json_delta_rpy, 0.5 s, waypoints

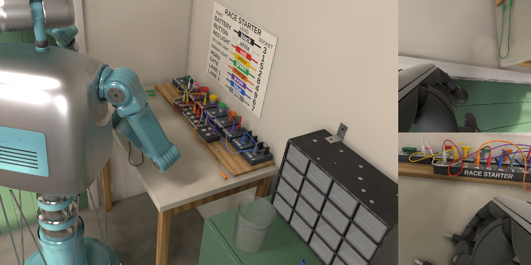R 428 -194 -3, 54 25 -80, 41 -91 -1, 0, tips 18 35 106, 19 56 107, 6 44 68. L 383 102 295, 4 50 -87, -99 10 1, 12, tips 18 -28 107, 17 -66 108, 7 -44 74. Base. Camera -930 -583 994, 81 7 -58, 15 -98 9

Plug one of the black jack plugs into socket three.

{"right": {"position": {"x": 1.0, "y": -1.7, "z": 18.4}, "rotation": {"roll": 0.1, "pitch": 0.2, "yaw": 0.1}, "thumb": {"thumb_x": 1.1, "thumb_y": 6.6, "thumb_z": -2.6}, "index": {"index_x": 1.5, "index_y": -7.0, "index_z": -3.8}, "middle": {"middle_x": 0.0, "middle_y": 0.0, "middle_z": -4.4}}, "left": {"position": {"x": 0.3, "y": 0.0, "z": -0.2}, "thumb": {"thumb_x": -0.2, "thumb_y": 0.3, "thumb_z": 0.1}, "index": {"index_x": -0.2, "index_y": 0.2, "index_z": 0.0}, "middle": {"middle_x": -0.5, "middle_y": -0.1, "middle_z": 0.4}}, "base": {"forward": 0.0, "left": -0.1, "turn_left": 0.0}}
